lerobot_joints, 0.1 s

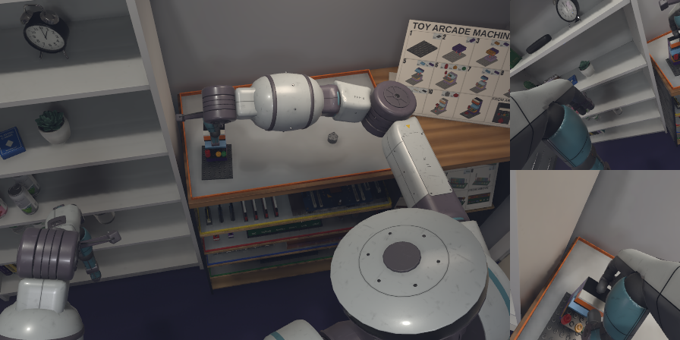R joints 132 19 -82 92 63 -102 91, 814 50 126, -7 4 -100, 91 -40 -8, 18, tips 25 31 133, 26 84 132, 8 54 93. L joints 53 91 21 121 91 -90 31, 558 472 276, 0 0 -100, -100 0 0, 119, tips 21 14 152, 30 -130 154, 6 -130 154. Torso joints 272. Camera 28 340 1183, 49 -26 -83, -47 -88 0
{"right_j1.pos": 131.6, "right_j2.pos": 19.5, "right_j3.pos": -81.6, "right_j4.pos": 92.2, "right_j5.pos": 62.6, "right_j6.pos": -101.8, "right_j7.pos": 91.2, "right_grip.pos": 15, "right_thumb_x.pos": 24.6, "right_thumb_y.pos": 30.5, "right_thumb_z.pos": 133.3, "right_index_x.pos": 25.8, "right_index_y.pos": 84.2, "right_index_z.pos": 132.2, "right_middle_x.pos": 8.5, "right_middle_y.pos": 54.2, "right_middle_z.pos": 92.5, "left_j1.pos": 53.1, "left_j2.pos": 91.0, "left_j3.pos": 20.5, "left_j4.pos": 120.5, "left_j5.pos": 90.9, "left_j6.pos": -89.6, "left_j7.pos": 30.9, "left_grip.pos": 100, "left_thumb_x.pos": 21.4, "left_thumb_y.pos": 13.5, "left_thumb_z.pos": 151.9, "left_index_x.pos": 29.9, "left_index_y.pos": -129.6, "left_index_z.pos": 153.6, "left_middle_x.pos": 5.7, "left_middle_y.pos": -130.1, "left_middle_z.pos": 154.5, "t1.pos": 272.1}

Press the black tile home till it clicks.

{"right_j1.pos": 131.3, "right_j2.pos": 19.1, "right_j3.pos": -81.3, "right_j4.pos": 91.1, "right_j5.pos": 63.8, "right_j6.pos": -102.3, "right_j7.pos": 90.2, "right_grip.pos": 17, "right_thumb_x.pos": 24.6, "right_thumb_y.pos": 30.4, "right_thumb_z.pos": 133.3, "right_index_x.pos": 24.8, "right_index_y.pos": 87.6, "right_index_z.pos": 137.2, "right_middle_x.pos": 8.5, "right_middle_y.pos": 54.9, "right_middle_z.pos": 91.8, "left_j1.pos": 52.9, "left_j2.pos": 91.4, "left_j3.pos": 20.4, "left_j4.pos": 120.3, "left_j5.pos": 91.1, "left_j6.pos": -89.2, "left_j7.pos": 30.8, "left_grip.pos": 100, "left_thumb_x.pos": 21.4, "left_thumb_y.pos": 13.5, "left_thumb_z.pos": 151.9, "left_index_x.pos": 29.9, "left_index_y.pos": -129.6, "left_index_z.pos": 153.6, "left_middle_x.pos": 5.7, "left_middle_y.pos": -130.1, "left_middle_z.pos": 154.5, "t1.pos": 271.4}
